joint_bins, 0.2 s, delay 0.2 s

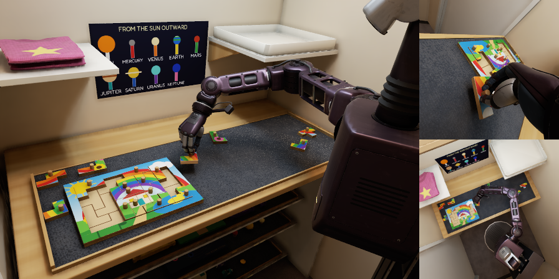R joints 90 55 -103 85 125 -57 -64, 508 -200 74, -1 0 -100, 17 99 0, 6, tips 13 30 105, 20 49 105, 6 48 106, -8 34 52, -18 33 47. Torso joints 624. Base. Camera 135 515 572, 35 -79 -49, -89 -44 7

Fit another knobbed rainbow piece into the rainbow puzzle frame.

130 102 120 103 142 112 100 0 128 128 128 128 128 128 128 128 128 128 128 128 128 128 128 124 128 128 128
